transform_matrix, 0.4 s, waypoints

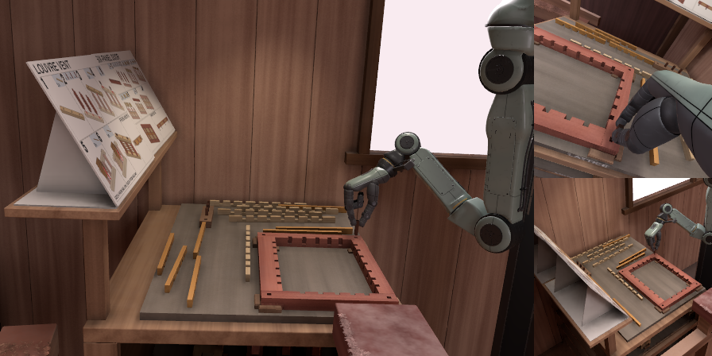R 384 -147 98, 8 23 -97, 99 -14 5, 0, tips 19 44 149, 22 67 150, 8 54 76, -14 51 68. Base. Camera 764 1267 592, -8 -96 -26, -100 7 5
matrix: 0.119 0.989 0.084 0.384 0.964 -0.136 0.228 -0.147 0.237 0.054 -0.970 0.098; gripper: 0.000; thumb: 0.019 0.044 0.149; index: 0.022 0.067 0.150; middle: 0.008 0.054 0.076; ring: -0.014 0.051 0.068
base: 0.000 0.000 0.000

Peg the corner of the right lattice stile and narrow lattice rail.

matrix: 0.119 0.989 0.084 0.383 0.964 -0.135 0.228 -0.147 0.237 0.054 -0.970 0.089; thumb: 0.021 0.054 0.145; index: 0.024 0.056 0.147; middle: 0.008 0.053 0.076
